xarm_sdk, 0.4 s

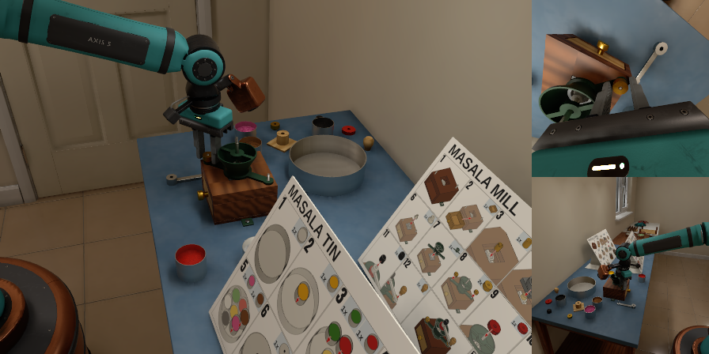R 657 -106 99, 1 0 -100, -55 83 0, 31. Camera 364 -1056 747, 34 74 -58, 91 -41 1
arm.set_servo_cartesian([656.7, -105.5, 99.1, -179.8, 0.2, -146.5])
arm.set_gripper_position(242)

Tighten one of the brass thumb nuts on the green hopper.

arm.set_servo_cartesian([656.7, -105.5, 99.1, -179.8, 0.1, -174.8])
arm.set_gripper_position(27)
